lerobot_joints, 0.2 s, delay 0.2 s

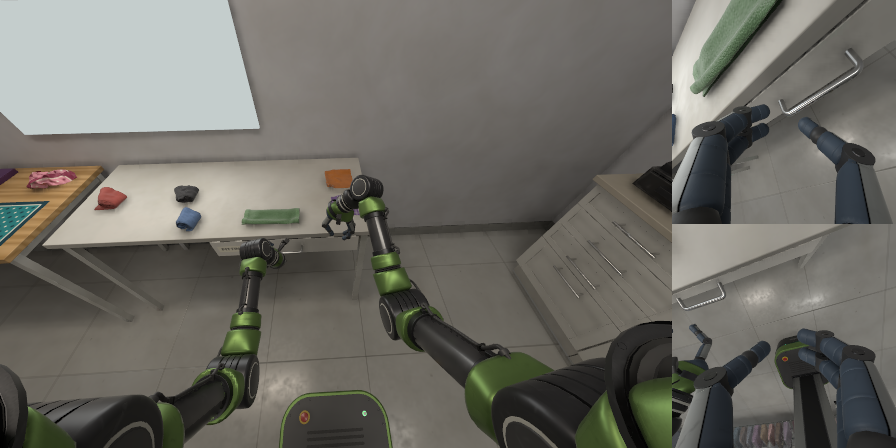R joints -11 32 85 39 -96 124, 642 -38 942, 1 5 -100, -20 -98 -5, 30, tips 0 -24 146, 12 23 146, -12 23 147. L joints 1 12 86 17 -80 39, 677 226 798, 72 20 -67, -38 -69 -62, 31, tips 0 25 146, 12 -24 147, -12 -24 147. Torso joints 597. Base. Head -3 49. Camera 113 -3 1600, 66 -3 -75, -5 -100 0
{"right_j1.pos": -10.7, "right_j2.pos": 31.8, "right_j3.pos": 85.3, "right_j4.pos": 39.4, "right_j5.pos": -96.1, "right_j6.pos": 123.8, "right_grip.pos": 24, "right_thumb_x.pos": 0.0, "right_thumb_y.pos": -23.9, "right_thumb_z.pos": 146.0, "right_index_x.pos": 11.5, "right_index_y.pos": 22.9, "right_index_z.pos": 146.5, "right_middle_x.pos": -11.5, "right_middle_y.pos": 23.3, "right_middle_z.pos": 146.5, "left_j1.pos": 1.0, "left_j2.pos": 12.4, "left_j3.pos": 85.7, "left_j4.pos": 17.2, "left_j5.pos": -80.3, "left_j6.pos": 39.4, "left_grip.pos": 25, "left_thumb_x.pos": 0.0, "left_thumb_y.pos": 24.6, "left_thumb_z.pos": 145.8, "left_index_x.pos": 11.5, "left_index_y.pos": -23.9, "left_index_z.pos": 146.7, "left_middle_x.pos": -11.5, "left_middle_y.pos": -23.8, "left_middle_z.pos": 146.5, "t1.pos": 596.9, "forward.pos": 0.0, "left.pos": 0.0, "turn_left.pos": 0.0, "pan.pos": -2.8, "tilt.pos": 48.7}

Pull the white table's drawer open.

{"right_j1.pos": -10.7, "right_j2.pos": 31.8, "right_j3.pos": 85.3, "right_j4.pos": 39.4, "right_j5.pos": -96.1, "right_j6.pos": 123.8, "right_grip.pos": 24, "right_thumb_x.pos": 0.0, "right_thumb_y.pos": -23.8, "right_thumb_z.pos": 146.0, "right_index_x.pos": 11.5, "right_index_y.pos": 23.4, "right_index_z.pos": 146.5, "right_middle_x.pos": -11.5, "right_middle_y.pos": 23.6, "right_middle_z.pos": 146.3, "left_j1.pos": -0.8, "left_j2.pos": 12.9, "left_j3.pos": 81.0, "left_j4.pos": 10.0, "left_j5.pos": -77.5, "left_j6.pos": 26.3, "left_grip.pos": 25, "left_thumb_x.pos": 0.0, "left_thumb_y.pos": 24.2, "left_thumb_z.pos": 146.0, "left_index_x.pos": 11.5, "left_index_y.pos": -23.7, "left_index_z.pos": 146.9, "left_middle_x.pos": -11.5, "left_middle_y.pos": -23.9, "left_middle_z.pos": 146.5, "t1.pos": 596.9, "forward.pos": 0.1, "left.pos": -0.1, "turn_left.pos": 0.0, "pan.pos": -2.9, "tilt.pos": 48.8}
